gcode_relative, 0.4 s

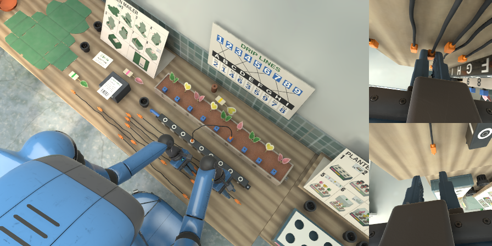R 430 -196 111, 0 -61 -79, 100 0 0, 28. L 407 2 33, 0 -70 -71, 100 0 0, 11. Base. Camera 151 -167 1510, 27 23 -94, 64 -77 0

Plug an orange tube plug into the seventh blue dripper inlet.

T2 G91 G1 X0.6 Y-55.8 Z-9.5 A0.0 B0.0 C0.0 S0.0
